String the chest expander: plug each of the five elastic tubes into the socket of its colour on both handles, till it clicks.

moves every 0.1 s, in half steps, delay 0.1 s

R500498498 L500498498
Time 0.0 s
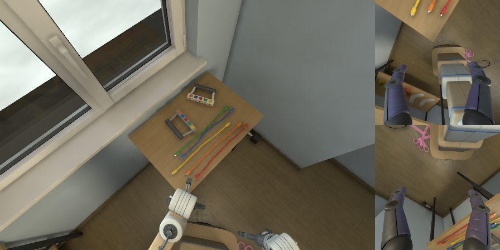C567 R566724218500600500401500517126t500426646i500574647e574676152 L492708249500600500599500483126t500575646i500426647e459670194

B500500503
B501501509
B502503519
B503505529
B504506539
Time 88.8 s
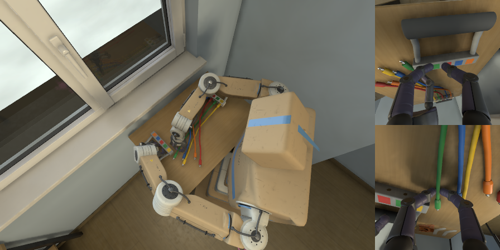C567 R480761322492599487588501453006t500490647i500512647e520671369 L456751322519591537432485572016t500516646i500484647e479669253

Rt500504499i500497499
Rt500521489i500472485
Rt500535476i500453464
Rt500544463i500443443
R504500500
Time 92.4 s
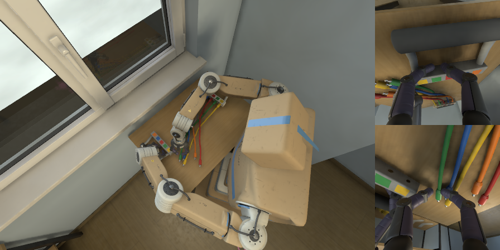C567 R483760315497597477599500485014t500483646i500513645e520670369 L455760322519591537433485572012t500515646i500487646e480676256

Ri500505502 Li500499501
R500500500i500505502
R498500502i500505502 Li500499501
R498500502
hold
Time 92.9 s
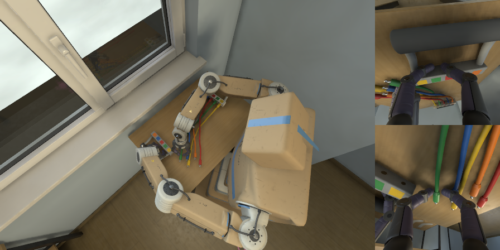C567 R485761315497597477599500485016t500484646i500516646e520671370 L455760322519591537433485572012t500515646i500486647e480676256

hold
hold
R502500500500500502500t500504500i500495500
hold
Rt500505500
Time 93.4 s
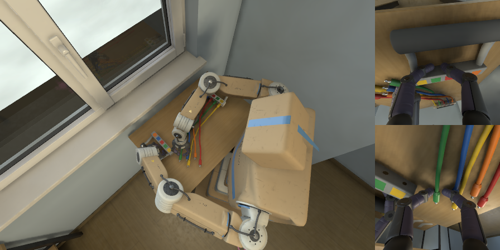C567 R484761315496597477599500485014t500485646i500516647e520671370 L455760322518591537433484572013t500515646i500485647e480676256

Rt500505500i500495500
Rt500500501i500499500
Rt500515492i500475487
Rt500530480i500456468
R504500502t500541467i500446448
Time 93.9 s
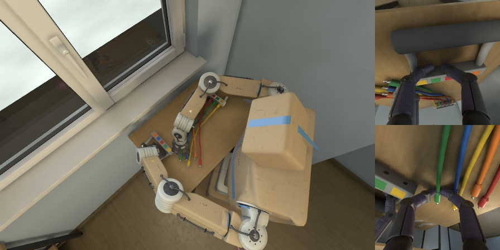C567 R484761315496597477599500485006t500489646i500512646e520671370 L455760322518591537433485572013t500515646i500485647e480676256

R504488502t500540469
R504472500t500538471i500448453 L504496498
R501456506500506500500t500533477i500452462
R498446520500514500500t500529482i500458470
R493454541500530500500t500524487i500464478
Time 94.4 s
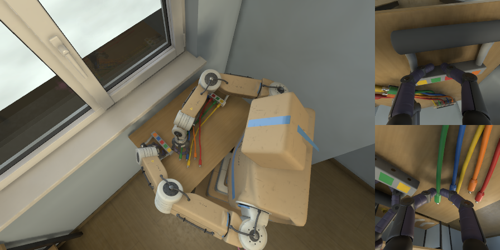C567 R484755316495597477598500482005t500490645i500512646e521668371 L455760322518591537433484572013t500515646i500485647e480675255

R486474568500550500500t500520490i500469483
R483492582500562500500e517498558
R482498587500566500500
R482510573500556500500
R486530550500540500500
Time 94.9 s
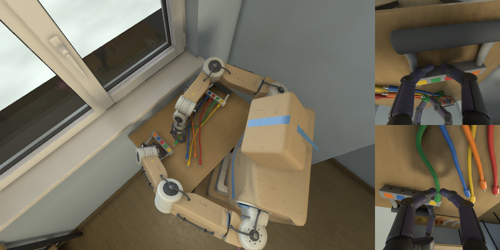C567 R479751335485597482578500438005t500490645i500512646e525665384 L455760322518591537433484572013t500515646i500485647e480676255

R488538521500524500500
R488534499
R489522489
hold
hold
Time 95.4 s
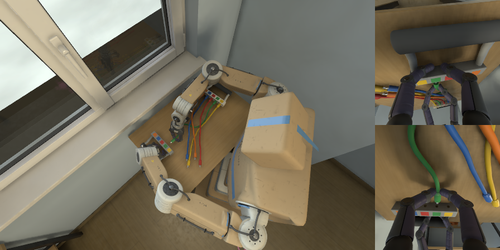C567 R475759339483597484568500427005t500490645i500512646e524672386 L455760322518591537433484572013t500515646i500485647e480676255

hold
R495496495
R489496489
R486498487 L504498500
R488498487 L508498503
R488496485 L511496507
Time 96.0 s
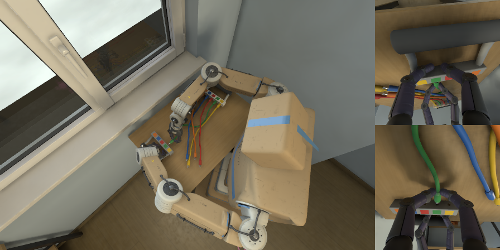C567 R473759337483597484568500427005t500490645i500512646e523672383 L455760322518591537433484572013t500515646i500485647e480676255

R488496483 L513496509
R486496482t500523487i500467480 L517496510
R484494482t500527484i500461474 L522496514i500500499
R483492478t500530481i500457469 L524496517
R483492478t500534477i500453463 L526496519
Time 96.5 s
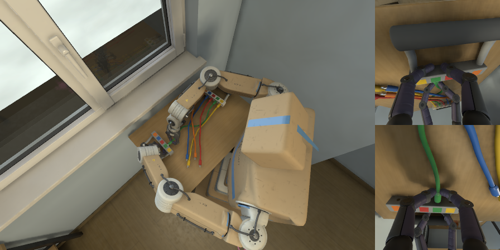C567 R471759335484598485568500427005t500490645i500512646e522672378 L456760323517592536432484572012t500515646i500486646e480675256

R486494482t500537473i500449456
Rt500539469i500447450 L526496517i500500501
hold
R488494481
R490494483t500538470i500447451 L524496515t500502500i500497501
R499496490t500530480i500455467 L515496506
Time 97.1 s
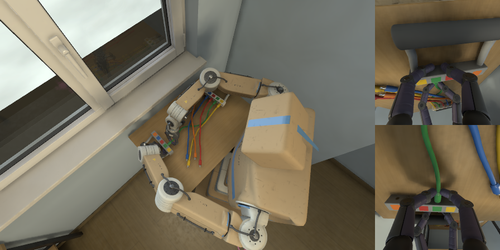C567 R470759334484598485568500427005t500491645i500512646e521672376 L456760323516592535432484572012t500515646i500486646e480675256

R508496499t500511494i500479490 L504498500i500496501
R511498505t500495501i500501500 L496498502504502502500
R511496507t500493501i500505501 L489498509505500509500t500502500i500496501
R509478505t500494501i500506501 L482496516508498515500t500501500
R508462499500496500500 L478496523508498517500t500499500i500501500
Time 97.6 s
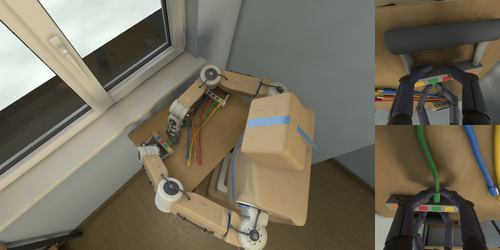C567 R471759335482597484568500427012t500485646i500513646e522672380 L454760325514591538434480572018t500517646i500483647e480675256

R521458488500480500500t500499500i500502500 L477496525508498519500t500499500i500501500
R538464479500464500500 L479496525508498521500
R557480469500448500500t500501500 L482496520506498517500
R568492460500434500500 L486498516506500513500
R572500457500430500500e501484494 L493498509503500508500
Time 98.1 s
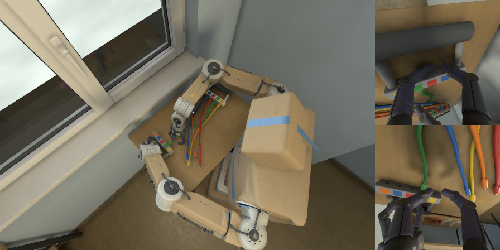C567 R480751330487597479587501451017t500483646i500516646e524667382 L447760331499590544437465569016t500517646i500484647e480676256

R568500460500434498500e499484488
R551498470502450498500e497490488
R534498480500468500500
R519498492500484500500
hold
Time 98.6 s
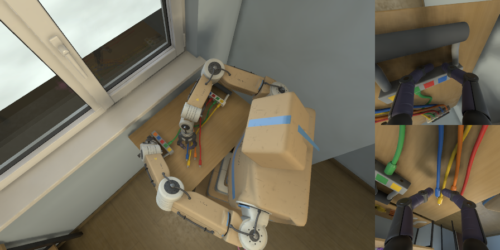C567 R494751322498597476600501495016t500483646i500516646e524663380 L447760332497589545438463569016t500517646i500484647e480676257

R502498500
hold
R502500498 Li500501500
R497506490 L504498502t500495498i500508497
R494514481 L505498505502498502500t500489496i500517493
R491524475500498500500 Lt500483493i500524488
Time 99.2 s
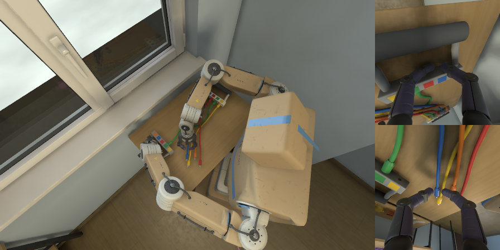C567 R493753321499597476600500495016t500483646i500516646e524664380 L447760332497589545438463569009t500514645i500488645e480676257

R489530475 L504496500t500503502i500494503
R494528483500500500500
R501524492 Li500490504
R512516499
R520512500
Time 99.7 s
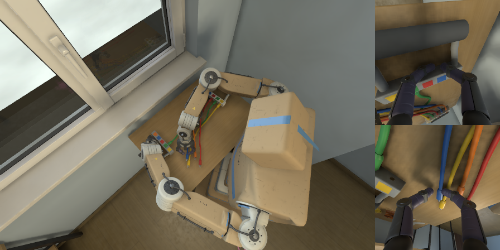C567 R492760316499597476600500496016t500483646i500516646e521669374 L447760333496589546437462568011t500514646i500487646e480677257

Ri500500501
hold
R500502502i500506503
R498502500i500507504
Ri500508504
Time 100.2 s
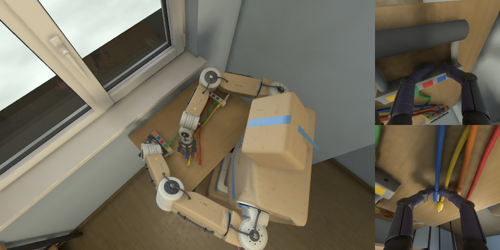C567 R493761316499597476600500496012t500483646i500512645e521670375 L447760333496589546437462568012t500515646i500486647e480677257

R500504500i500508504
Ri500508503
Ri500508503
Ri500509503
R508504501500502500500
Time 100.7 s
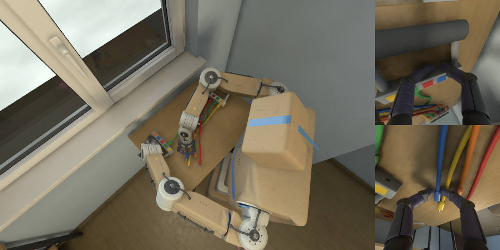C567 R493760316499597476600500496014t500483646i500514646e521670374 L447760333496589546437462568012t500515646i500486647e480677257

R514504500500504500500i500509503
R516504500500504502500i500510503
R516504500
Ri500512504
R500504500
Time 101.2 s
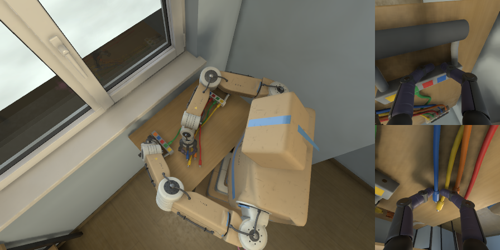C567 R495760316498597476600500494013t500483646i500513646e521670376 L447760333496589546437462568012t500515646i500486647e480677257

R494504501i500513504
R492506501500500500500
R496506500i500510503
hold
Ri500506502
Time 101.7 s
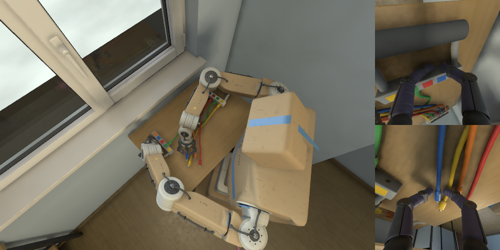C567 R493760316499597476600499494020t500483646i500519647e521670375 L447760333496589546437462568012t500515646i500486647e480677257

hold
Rt500501500i500504502
Rt500505500i500495500
Ri500493499
Rt500505500i500493499
Rt500505500i500498499 L502498500
Rt500505500
Rt500505500
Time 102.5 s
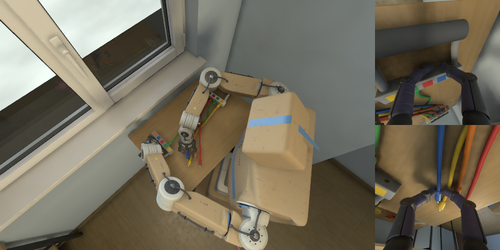C567 R493760316500597476600499494011t500490646i500517647e521670375 L447760333496589546437462568012t500515646i500486647e480677257

Rt500505500i500499500
Rt500501500i500498500
Rt500518489i500472487
Rt500532476i500452467
Rt500533474i500450463
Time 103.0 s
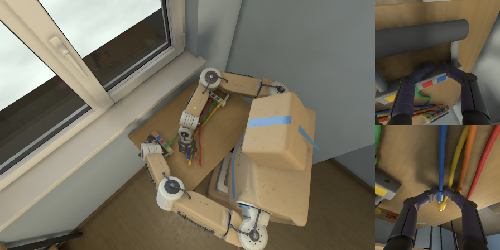C567 R493761316499597476600499494005t500496645i500517646e521670375 L447760333496589546437462568012t500515646i500486647e480677257

Rt500528479i500455469
R500492500t500525483i500459475
R500476500t500522486i500464480
R495458509500506502500t500518489i500469484
R488444521500514500500t500515491i500474488
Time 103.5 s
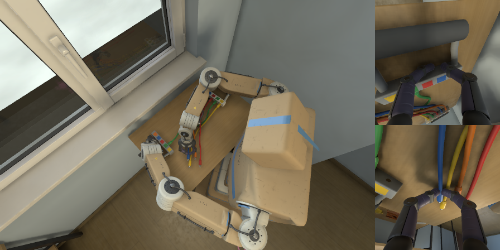C567 R493759316499597476600500494003t500497644i500516645e521669375 L447760333496589546437462568012t500515646i500486646e480677257

R473454543500526500500t500511494i500480492
R456478570500540500500t500507496i500486495
R442492589500552500500t500503499i500493498
R437498598500558500500
R435498598500558500500
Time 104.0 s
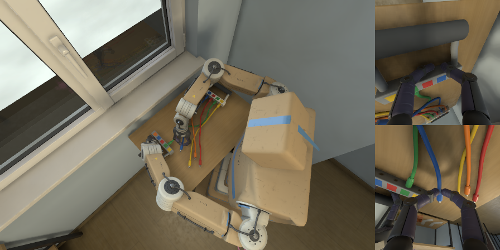C567 R483751330492597477594500466003t500496645i500516646e525665384 L447760333496589546437462568012t500515646i500486646e480677257

R437498596502556500500t500503499i500495499
R446510577502548502500i500494498
R467518544502530502500t500501502i500499502
R489512513t500497502i500499502
Ri500498501
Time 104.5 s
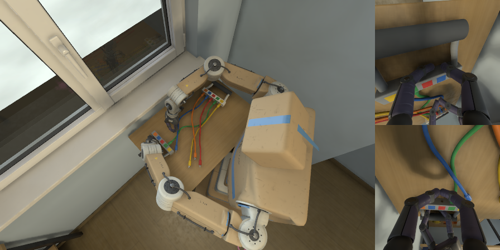C567 R468753351484597483570499429000t500498645i500512645e526669388 L447760333496589545437462568012t500515646i500486646e480677257

Ri500495500
R502496500500500500500t500488500i500505500 Lt500502500i500498500
L502496496
R504494498500498500500i500506500 L501496494500502500500
R507488493500494500500
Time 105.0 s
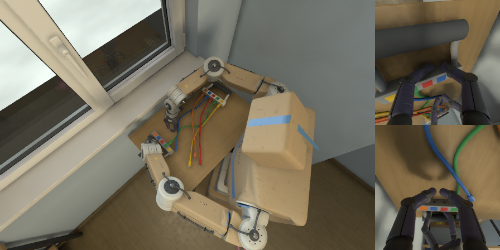C567 R468753352483597483570500428010t500487646i500513647e526669388 L447760333496589545437462568015t500516646i500485646e480676257

R510482485500484500500
R517486470500466500500 L502498498
R523492457500450500500
R527496453500442502500
R528498450500442502500
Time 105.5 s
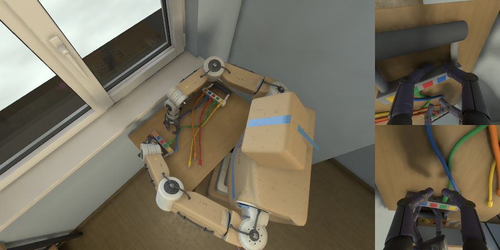C567 R471751346488597480584500446016t500484646i500516647e525667386 L446760333496589546438462569016t500516646i500484646e480677257

R529500452500444500500
R523500457500452500500
R517498470500466500500
R512498482500478500500
hold
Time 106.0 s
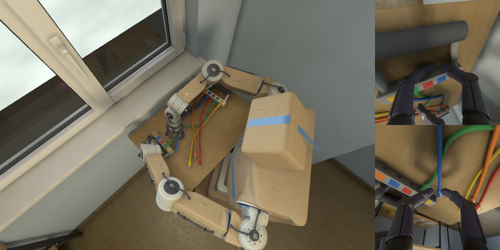C567 R477751335497597477599500489016t500484646i500516647e523665380 L446760333496589546438462569016t500516646i500484646e480677257

hold
hold
R503506490500512500500 L504496500498500500500t500498499i500503499
R504516479500522500500 L504496502t500492497i500512496
R505528473500526500500 Lt500485494i500521491
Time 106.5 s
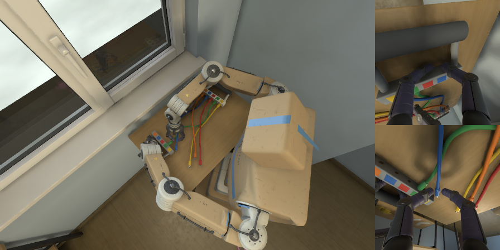C567 R477752333498597477600500491016t500484646i500516647e523666379 L447760333496589545438463569015t500516646i500485646e480676257

R505534475498526500500 L504498500t500482492i500525487
R504534483498516500500 Lt500506503i500492504
R503528494500506500500
R504514500
hold
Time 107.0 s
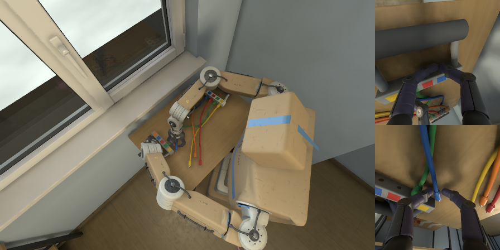C567 R478761328494597477597500474016t500484646i500516647e522672377 L447760333496589545438463569004t500512645i500491645e481677258

Li500498500
Rt500499500
Rt500505500i500495500
hold
Rt500505500i500495500
R502500500t500508497i500488495
